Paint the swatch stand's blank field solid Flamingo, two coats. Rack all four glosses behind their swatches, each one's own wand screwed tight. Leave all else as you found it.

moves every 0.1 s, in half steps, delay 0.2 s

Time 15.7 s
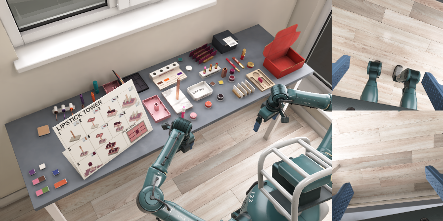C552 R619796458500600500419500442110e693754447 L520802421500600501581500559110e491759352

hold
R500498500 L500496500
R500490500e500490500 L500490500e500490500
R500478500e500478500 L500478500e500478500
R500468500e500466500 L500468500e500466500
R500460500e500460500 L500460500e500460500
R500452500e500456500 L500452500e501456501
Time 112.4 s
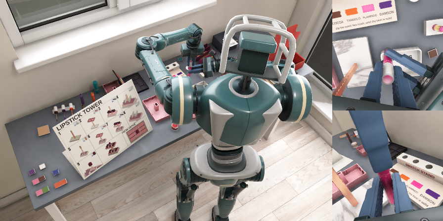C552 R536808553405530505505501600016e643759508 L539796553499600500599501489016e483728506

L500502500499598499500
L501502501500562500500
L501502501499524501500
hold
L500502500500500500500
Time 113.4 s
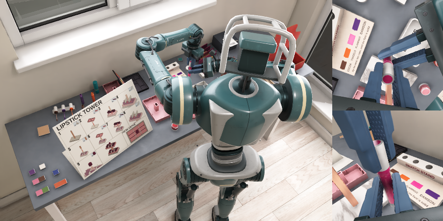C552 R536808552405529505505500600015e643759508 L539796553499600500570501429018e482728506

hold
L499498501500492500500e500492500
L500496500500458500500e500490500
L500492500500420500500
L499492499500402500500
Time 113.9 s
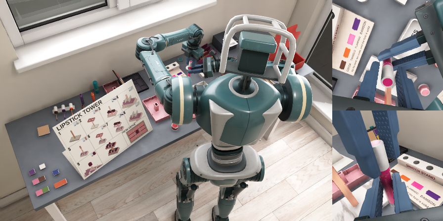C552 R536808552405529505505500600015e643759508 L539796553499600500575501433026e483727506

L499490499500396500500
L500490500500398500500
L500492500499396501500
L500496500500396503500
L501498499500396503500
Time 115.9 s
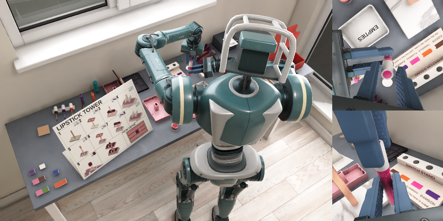C552 R536808552405529505505500600015e643759508 L539793553500600499401500511026e482724506

L500500500500398503500
L500500500501396501500
L500500500501404501500
L500500500500440500500
hold
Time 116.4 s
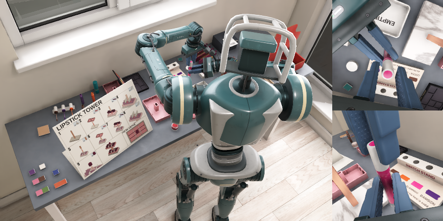C552 R536808552405529505505500600015e643759508 L539793553500600500439499421026e483723506

hold
hold
L500500500500500500474
hold
hold
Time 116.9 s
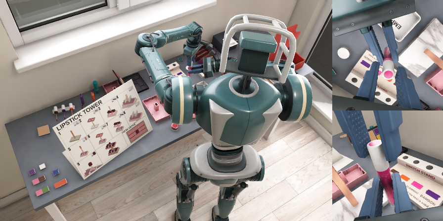C552 R536808552405529505505500600015e643759508 L539793553500600499447499415021e483723506

hold
L500500500500524500500
L500500500500568500500
L500500500499598499500e500500500
L500500500500608497500
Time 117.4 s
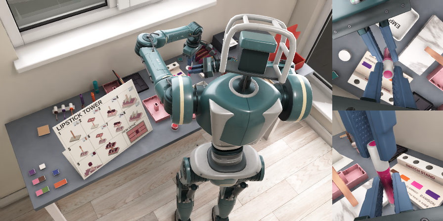C552 R536808552405529505505500600015e643759508 L539793553500600499423499436015e483723506

L500500500500610497500
L500502500500612497500
L501500501500610497500
L500500500500608497500
L500500500500610497500
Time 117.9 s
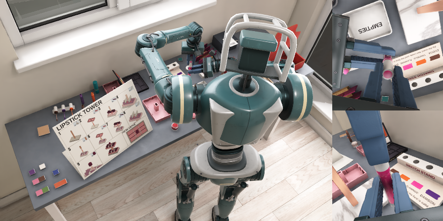C552 R536808552405530505505500600015e642759508 L539793553499600499405500531015e483724506

L500500500500608497500
L500500500499610496500
L500500500499608496500
L500500500500608497500
L500500500500610497500
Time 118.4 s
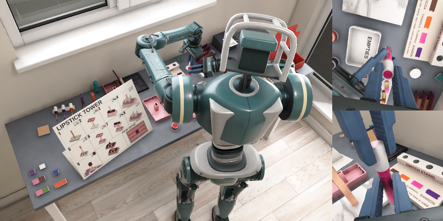C552 R536808552405530505505500600015e642758508 L539793553500600499466500594015e482725506

L500500500497610497500e501498501
L500500500497610497500
L500500500500610497500
L500500500500610497500
L499500501499608499500
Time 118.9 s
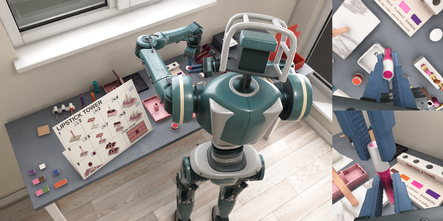C552 R536808552405530505505501600015e642758508 L539793553500600500562500578015e482726506

L499500501499608499500
L500500500499608499500
L500500500499610499500
L501500501499612499500
L501500501499612499500
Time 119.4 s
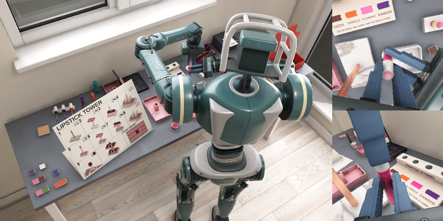C552 R536808552405529505506500600015e642759508 L539793553500600499598500480016e482727505

L500500500500586497500
R501500499500496500500 L499500499500544497500
L499500499500514500500
L500500500
hold
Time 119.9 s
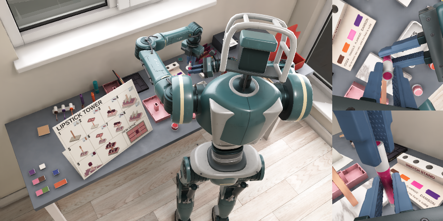C552 R536808552405530504505500600015e642759508 L539793553500600499577500436016e482727505

L500500500500500500510
L499500501500500500507
L500500500
hold
L500500500503500497500
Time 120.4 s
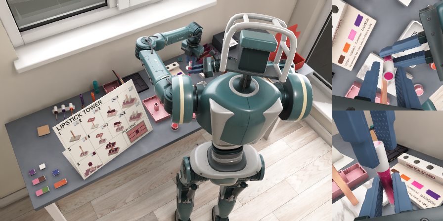C552 R536808552405530504504500600015e642759508 L539793553500600499577500436023e482727506

L500500500506500494500
L500500500511500491500
R500500500500502500500 L501500501513500490500
L501500501513500490500
R500500500 L500500500511500489500
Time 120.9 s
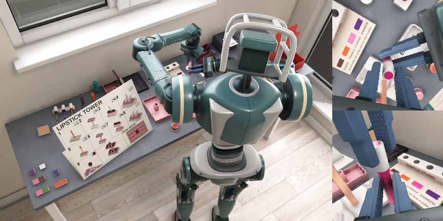C552 R536808552405530504505500600015e642759508 L539793553505600506577500436023e478728503

L500500500508500491500
L500500500
hold
hold
L500500500500500500477
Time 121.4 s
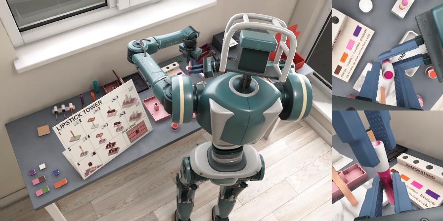C552 R536808552405530505505500600015e642759508 L539793553511599512577499436023e474728501

hold
hold
hold
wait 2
R500500500500500500522
hold
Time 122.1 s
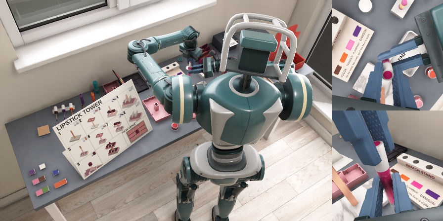C552 R536808552405530505505500600015e642759508 L539793553511599512577499436016e474728501

hold
hold
hold
hold
R508498500
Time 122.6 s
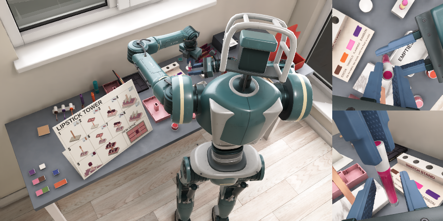C552 R536808552405530505505500600037e642759508 L539793553511599512577499436016e474728501

R524492498
R537488497 L497500503500496500500
R541486498 L490502510499486501500
R530490498 L482502519497474503500
R514496500 L472504526496462501500
L464504534496450501500
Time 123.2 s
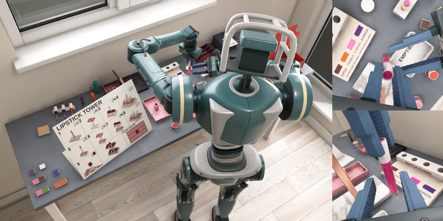C552 R544805552405530505505500600037e650757507 L538793555509599512581499442016e474728502

R500500500 L458506540497440503500
L457506544500436503500
L454506545500434503500
L453506546500432503500
L454506545500434503500
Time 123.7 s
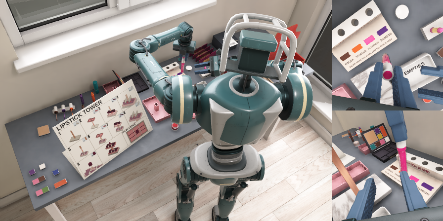C552 R545805552405530505505500600037e651757507 L527795565502599512599500490016e477729503

L454506545503434503500
L454506545506434503500
L457508542506438503500
L464512537506446503500
L472520529504460501500
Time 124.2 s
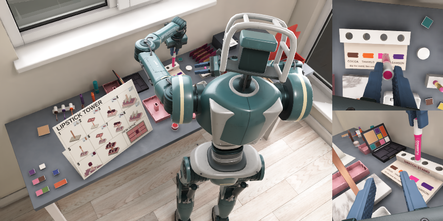C552 R545805552405530505505500600037e651757507 L514796577492599512587501550016e483731506

L485530516501478501500
L494528506501492501500
L499514501
L500502500
hold
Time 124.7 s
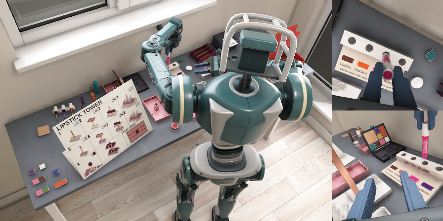C552 R545805552405530505505500600037e651757507 L509802582488599512571500570016e488734507

hold
L500506500499500499500
L499512501499500496500
L499516501
L499516501
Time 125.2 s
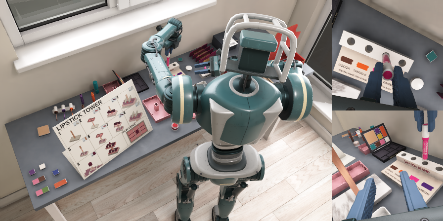C552 R545805552405530505505500600037e651757507 L509804582490599511571499570016e488735507

L500514500
L500512500
L500508500499500499500
hold
hold
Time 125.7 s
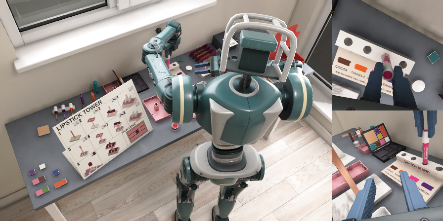C552 R545805552405530505505500600037e651757507 L509807582490599511571499570016e489737507

hold
L500512500
L500524500
L499524499
L499516501
hold
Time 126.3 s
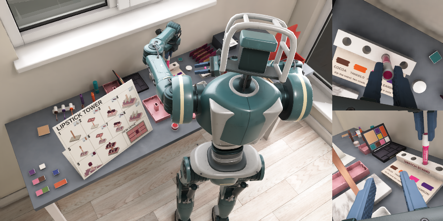C552 R545805552405530505505500600037e651757507 L509811582490599510571500570016e490739507

hold
hold
L501502499500500500513
hold
L500502500
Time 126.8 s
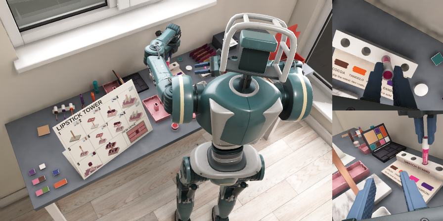C552 R545805552405530505505500600037e651757507 L509812582490599511571500570016e491739507

hold
R506496491 L500492500
R517490477 L500478500
R532482459 L493460493501498501500
R547476440 L481448479501492501500
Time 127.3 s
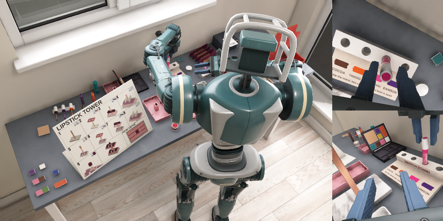C552 R545804551405530505505500600037e653756506 L509811582490599510571500570029e490738507

R555470426 L463442461501484501500
R557468421 L448444444501476504500
R551472430 L441448437501474504500
R537478447500498500500 L445456441501476504500
R522486469 L457464453500480503500
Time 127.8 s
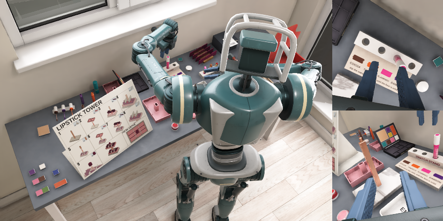C552 R560797532405530505506500600037e674750497 L499796571486598511560500580029e472729500

R510496487 L468476467500486503500e466478475
R503500497 L480484480499492501500
L491494492500496500500
hold
hold
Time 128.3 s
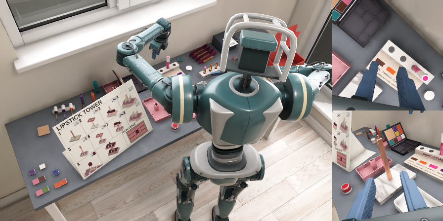C552 R563795527405530505505500600037e678749494 L491790563483598510550500586029e463725493

L501500501
hold
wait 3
L501500501 B500501500
B498503500
L500500500 B496506500
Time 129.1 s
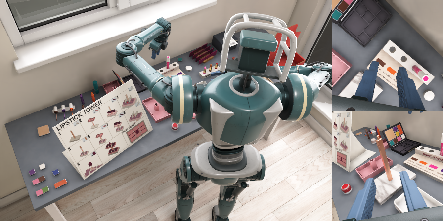C552 R563795528405530505505500600037e677749494 L491790563483598510550500587029e463725494

B494510499
B492513499
B491516499
B489519499
B487523499
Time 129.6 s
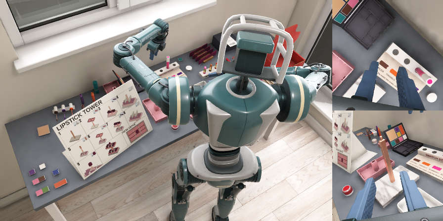C552 R559795525405530505505500600037e672749490 L487790560483598510550500587029e458725490

B485525499
B484528499
B482530499
B481532498
B480534498
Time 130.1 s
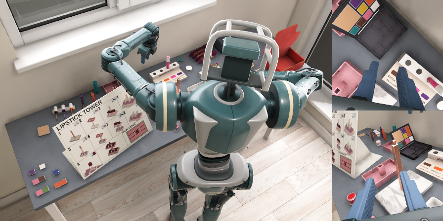C552 R546795516405530505505500600037e659749481 L475790553483598510550500586029e444725482

B479536498
B479537498
B478537498
B477538498
B477539498
